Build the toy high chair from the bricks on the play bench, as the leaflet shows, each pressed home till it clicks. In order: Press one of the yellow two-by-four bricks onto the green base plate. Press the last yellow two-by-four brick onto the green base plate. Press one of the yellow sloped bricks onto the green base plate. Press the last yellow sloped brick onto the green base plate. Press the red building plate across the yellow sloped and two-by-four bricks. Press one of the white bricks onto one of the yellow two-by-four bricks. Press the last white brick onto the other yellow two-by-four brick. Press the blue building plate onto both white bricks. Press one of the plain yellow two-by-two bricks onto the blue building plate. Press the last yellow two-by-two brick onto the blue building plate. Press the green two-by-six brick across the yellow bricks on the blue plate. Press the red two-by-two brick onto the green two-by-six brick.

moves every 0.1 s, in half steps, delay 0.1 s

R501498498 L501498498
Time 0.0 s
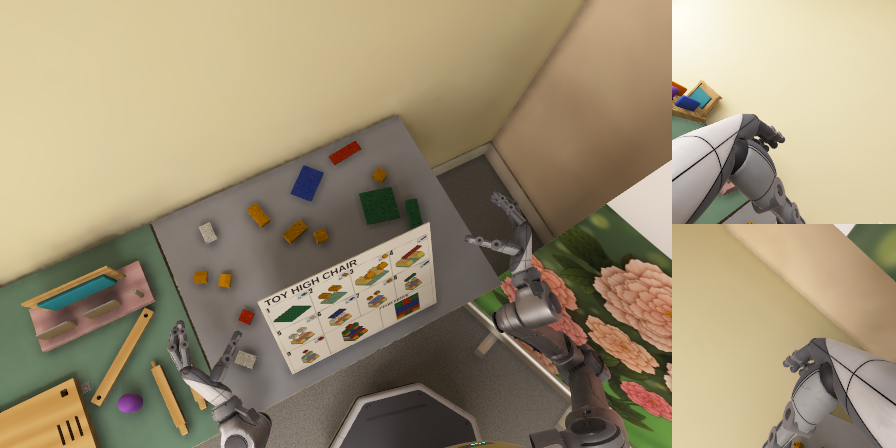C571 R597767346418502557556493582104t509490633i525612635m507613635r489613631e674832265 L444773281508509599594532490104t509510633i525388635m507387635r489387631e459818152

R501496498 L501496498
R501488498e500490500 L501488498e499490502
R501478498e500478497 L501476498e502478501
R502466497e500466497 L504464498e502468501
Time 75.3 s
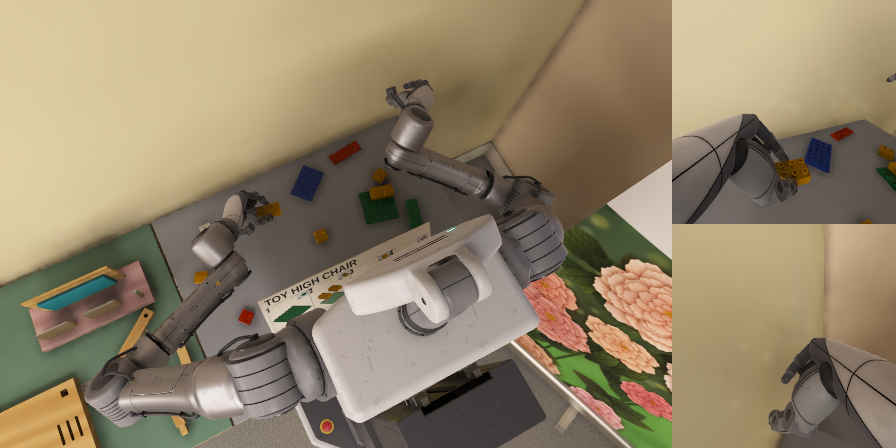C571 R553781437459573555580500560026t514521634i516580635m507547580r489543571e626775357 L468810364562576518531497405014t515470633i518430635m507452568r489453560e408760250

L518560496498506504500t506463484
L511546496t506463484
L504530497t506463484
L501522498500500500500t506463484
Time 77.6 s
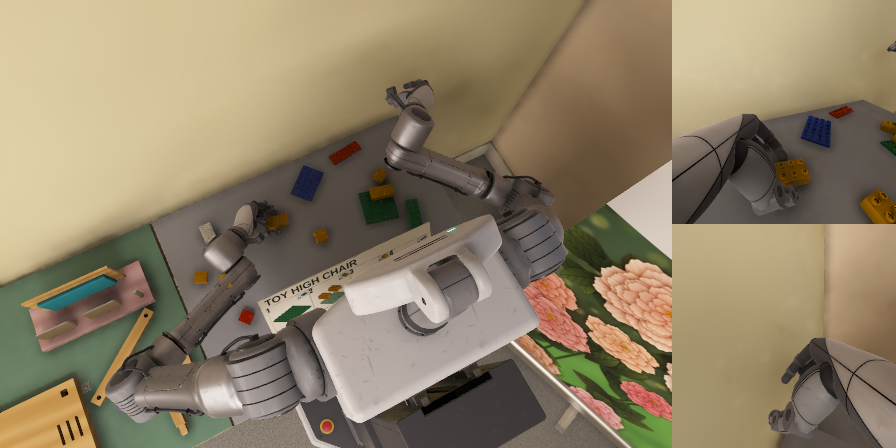C571 R553781437459573555580500560026t514521634i516580635m507547580r489543571e626775357 L472826363561578514527496404027t514479633i517420635m507453572r489455564e414767252

Lt500499500m500500506r500501505
Lt500499500r500500504
hold
hold
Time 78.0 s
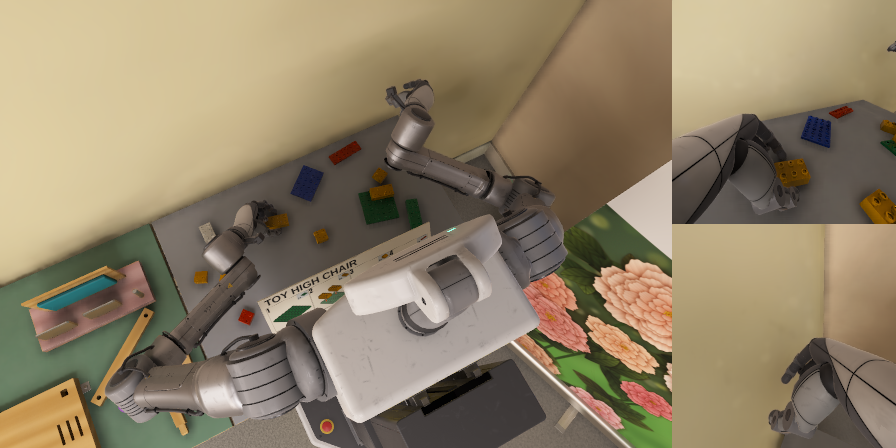C571 R553781437459573555580500560026t514521634i516580635m507547580r489543571e626775357 L472826363561578514527496404027t514479634i516420635m507453579r489456571e414767252

Lm500500501
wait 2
L500500500e494492508
Le476474521
Le462458535
Le460452540
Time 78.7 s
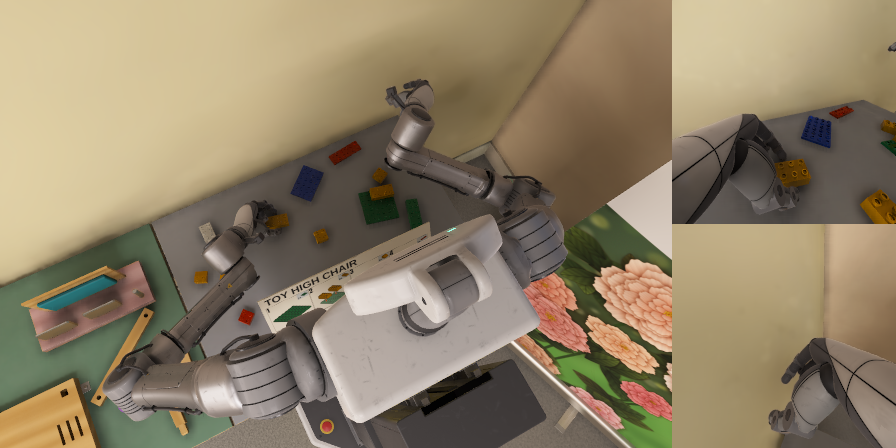C571 R553781437459573555580500560026t514521634i516580635m507547580r489543571e626775357 L472826363561578514528496404027t514479634i516420635m507453580r489456571e412765253

Le464454540
Le469456540
Le472456542
Le477458542
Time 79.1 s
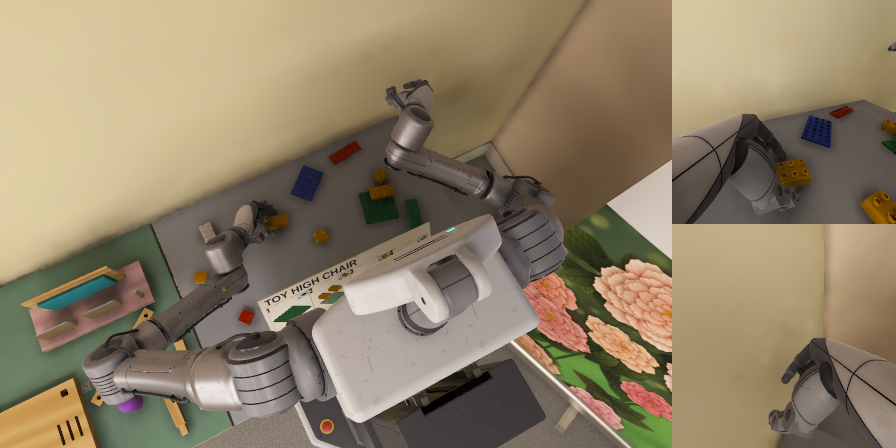C571 R553781437459573555580500560026t514521634i516580635m507547580r489543571e626775357 L472826363561578515528496404027t514479634i516420635m507453580r489456571e405756261

L501498498e479460541
Le481460542
Le486462542
hold
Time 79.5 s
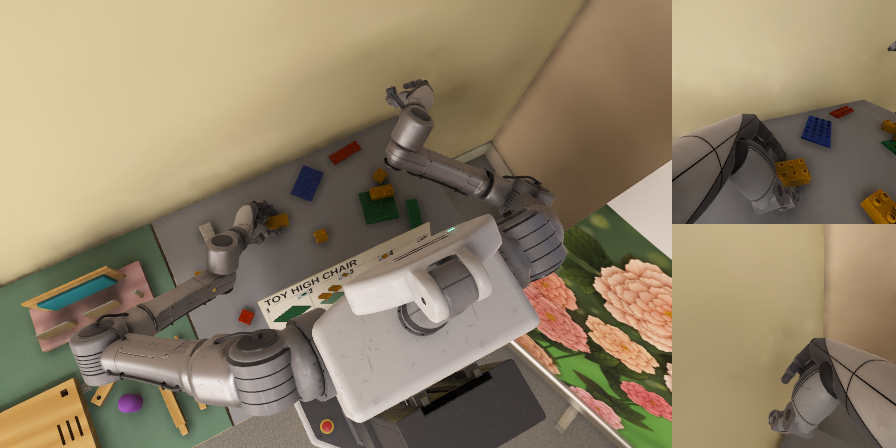C571 R553781437459573555580500560026t514521634i516580635m507547580r489543571e626775357 L472826363561578515528496404027t514479634i516420635m507453580r489456571e400748269

hold
hold
hold
hold
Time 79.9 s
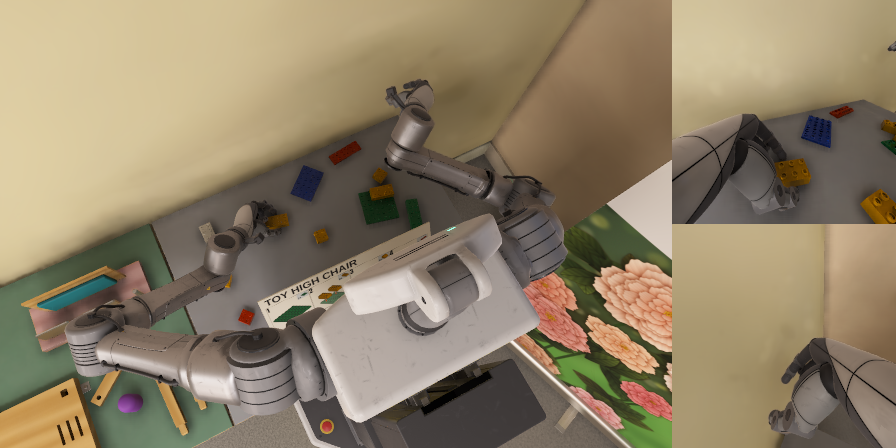C571 R553781437459573555580500560026t514521634i516580635m507547580r489543571e626775357 L472826363561578514528496404027t514479634i516420635m507453580r489456571e399745272

L503498499505506498500
L503498499509510500500
L502500496507508499500
L501498498
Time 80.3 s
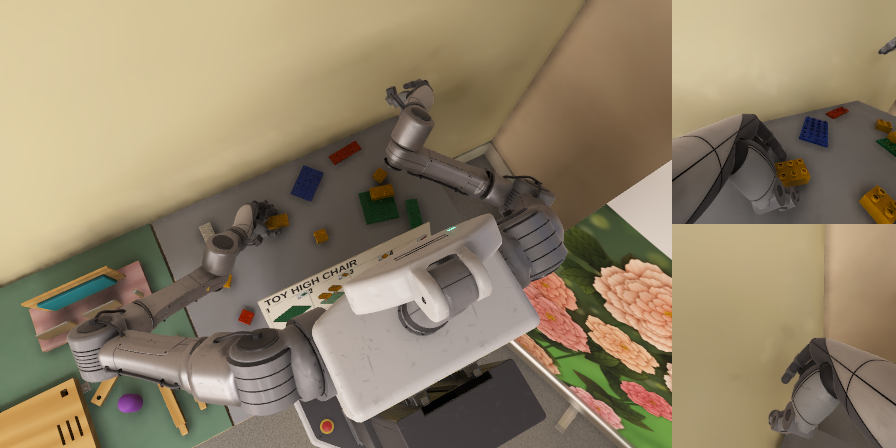C571 R553781437459573555580500560026t514521634i516580635m507547580r489543571e626775357 L472826363562577514523500403027t514479634i516420635m507453580r489456571e400747270

hold
hold
Lt500499500i500501500
Lt501496500i500504500
hold
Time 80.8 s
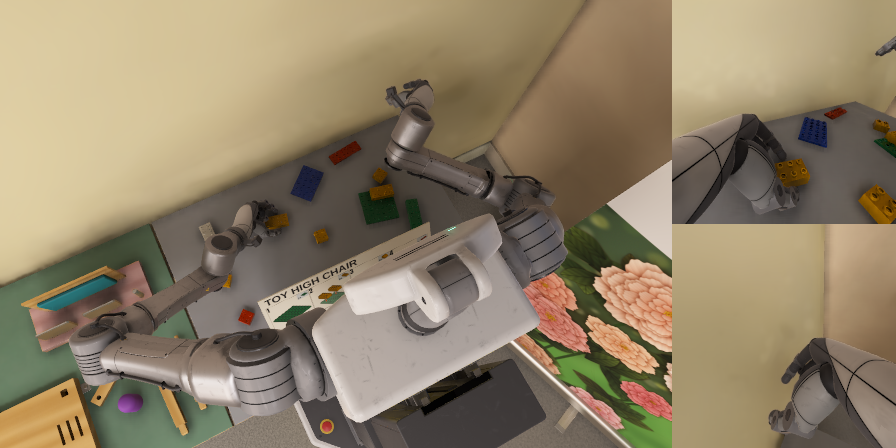C571 R553781437459573555580500560026t514521634i516580635m507547580r489543571e626775357 L472826363563577514523500403026t514479634i516420635m507453580r489456571e401749268

Lt501496500i500504500
Lt501496500i500504500
Li500504500
Lt501497500i500504500
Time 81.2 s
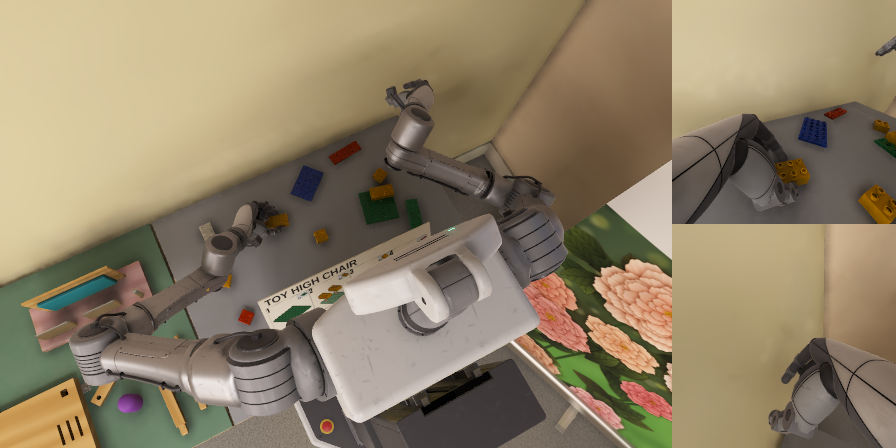C571 R553781437459573555580500560026t514521634i516580635m507547580r489543571e626775357 L472826363563577515523500403018t515474634i517426635m507453580r489456571e401749268

Lt501497500i500504500
Lt500501500i500501500
Lt501486496i502514496m500500498r500500499
Lt503471490i504528489m500500496r500500497
Lt504461484i506537483
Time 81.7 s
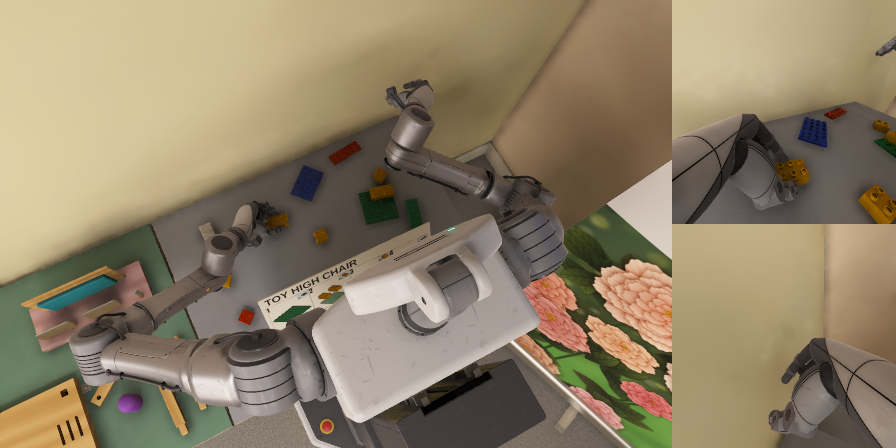C571 R553781437459573555580500560026t514521634i516580635m507547580r489543571e626775357 L472826363563577515523500403014t515471634i517429635m507453579r489456571e401749268

Lt504462484m500500497r500500497
Lt504462484m500500497r500500497
Lt504462484m500500497r500500497
Lt504463484m500500497r500500497
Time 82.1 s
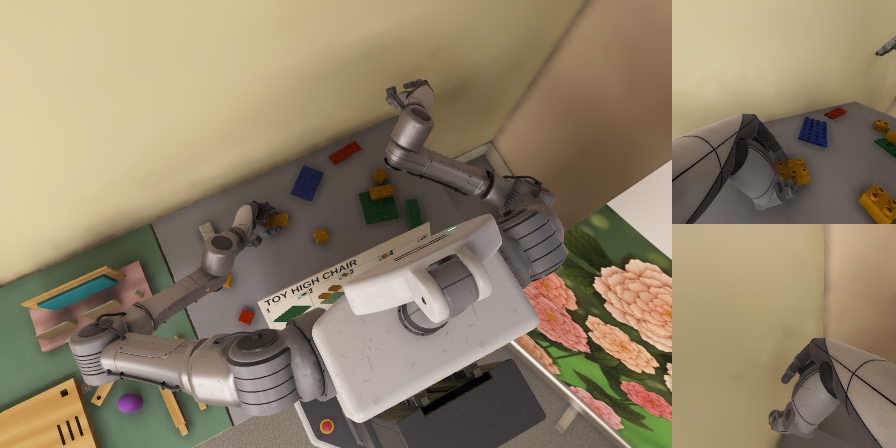C571 R553781437459573555580500560026t514521634i516580635m507547580r489543571e626775357 L472826363563577515523500403013t515470633i518429635m507453574r489456566e401749268

Lt504463484m500500497r500499497
L503496499t504463484m500500497r500499497
L511478501t504463484m500500497r500499497
L526460502t504463484m500499497r500499498e484462537
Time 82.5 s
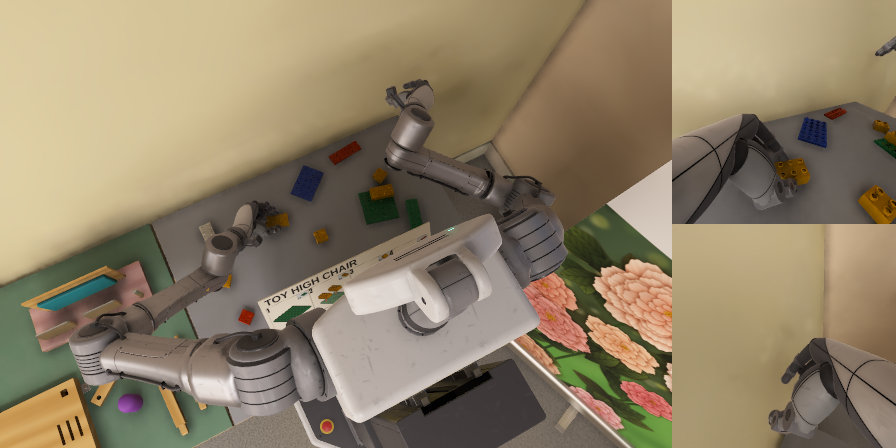C571 R553781437459573555580500560026t514521634i516580635m507547580r489543571e626775357 L472826363563577515523500403013t515470633i518429635m507453571r489455562e401749269

L559458507t504463484
L589466514t504463484m500499499r500499499
L610476517499500502500t504463484
L615482515t504463484e539514591
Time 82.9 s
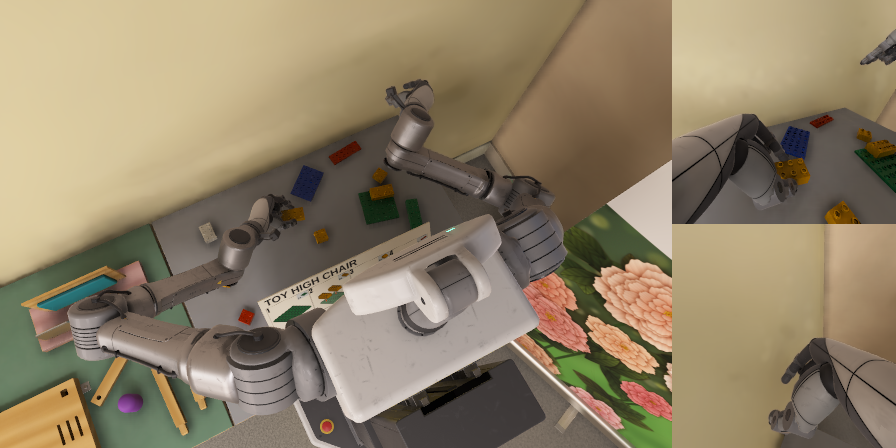C571 R553781437459573555580500560026t514521634i516580635m507547580r489543571e626775357 L486818365563576515523500403013t515470633i518429635m507452568r489454561e400743279

L615488515t504463484e550524588
R501498498 L614492517t504463484e559530583
L615494515500498500500t504463484e568534579
L614494515t504463484e573534573
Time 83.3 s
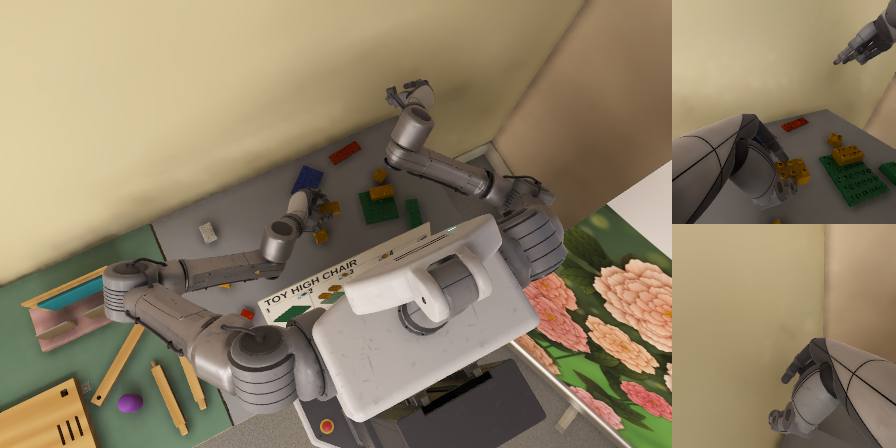C571 R553781437459573555580500560026t514521634i516580635m507547580r489543571e626775357 L510816369562577515523500403013t515470633i518429635m507452568r489454560e410748297

L613494516t505463484e579534569
L613496516t505463484e585534563
L609498514t505463484e587532555
L598500514t505463484e582528546
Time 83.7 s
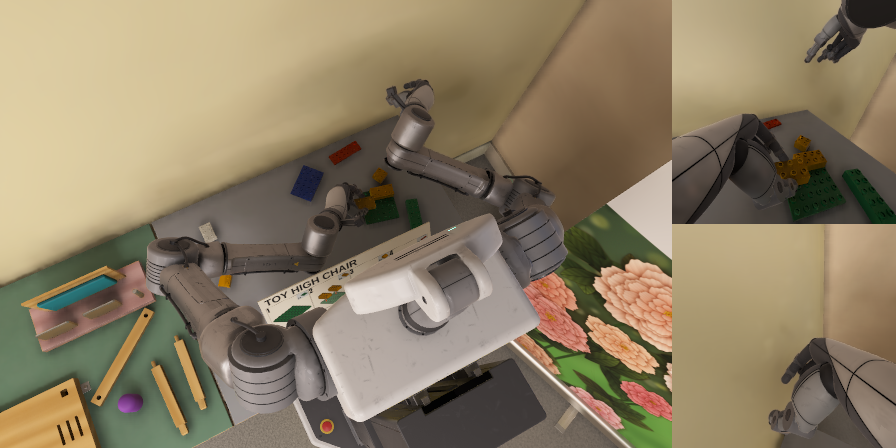C571 R553781437459573555580500560026t514521634i516580635m507547580r489543571e626775357 L534816373562577515524499403013t515470633i518429635m507452568r489454560e426755311

L572504509t505463484e563520530
L543506504t505463484
L520506501t505463484
L509504500t505463484
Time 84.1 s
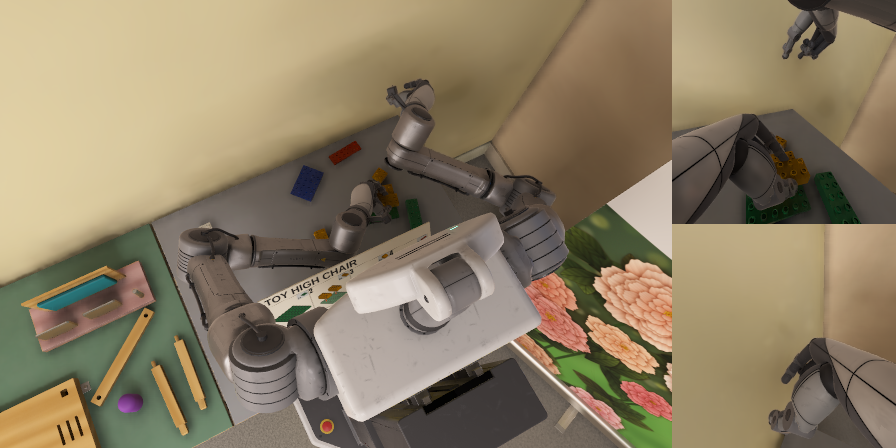C571 R553781437459573555580501560026t514521634i516580635m507547580r489543571e626775357 L548817375562577515524500403013t515470633i518429635m507452568r489454560e440760318

Lt505463484
Lt505463484
Lt505463484
Lt505463484
Lt505463484
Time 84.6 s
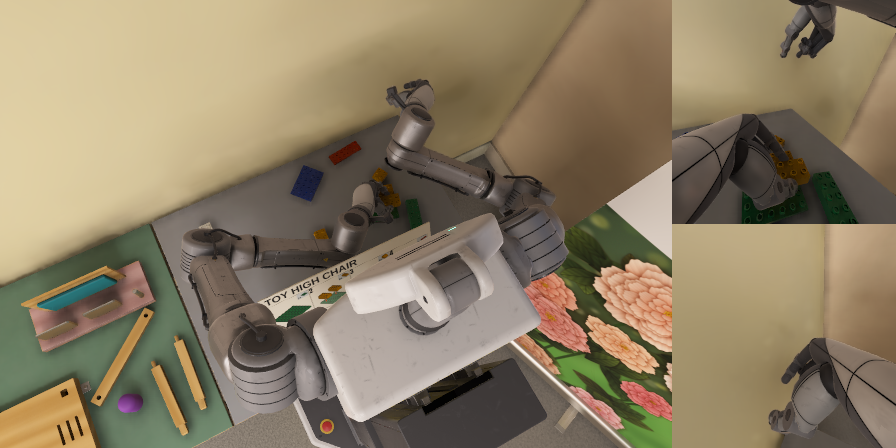C571 R553781437459573555580501560026t514521634i516580635m507547580r489543571e626775357 L548818375562577515524500403013t515470633i518429635m507452568r489454560e441761318

Lt505463485i506537483
Lt505463485
Lt505463484
Lt505463484
Lt505463484
Lt505463484
L497498496t505463484
Lt505463485
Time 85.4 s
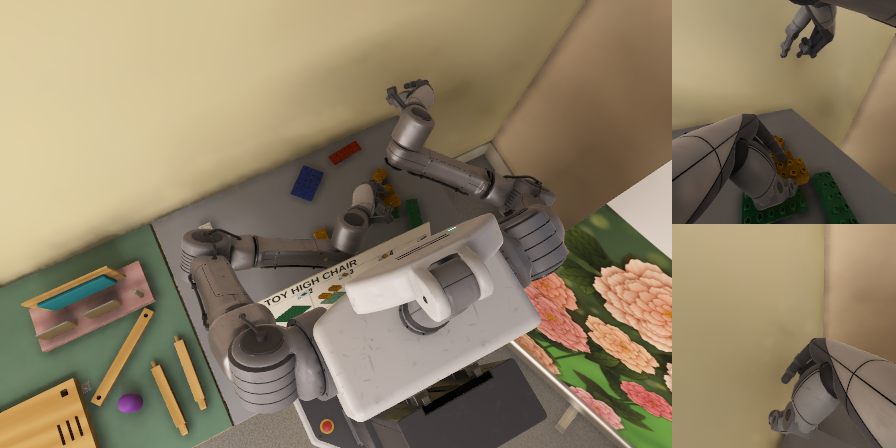C571 R553781437459573555580501560026t514521634i516580635m507547580r489543571e626775357 L548818375562577515524500403014t515470633i516429635m507452568r489454560e441761318

Lt504463485
Lt504463485
Lt504463484
L500502491t504463484
L500510482t504463485
L501516476502500501500t504463485
